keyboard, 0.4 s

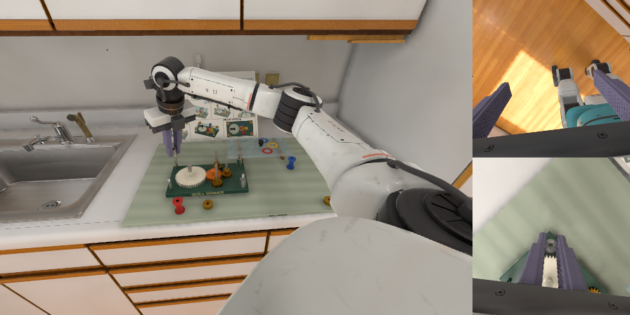R -207 344 532, -20 96 21, 73 0 69, 16. L -314 202 -83, 0 100 0, 62 0 78, 128. Base. Head -51 35. Camera 445, 0 57 82, 100 0 0

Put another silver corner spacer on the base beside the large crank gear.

R> a1 f13 w1 k2 l2 x16
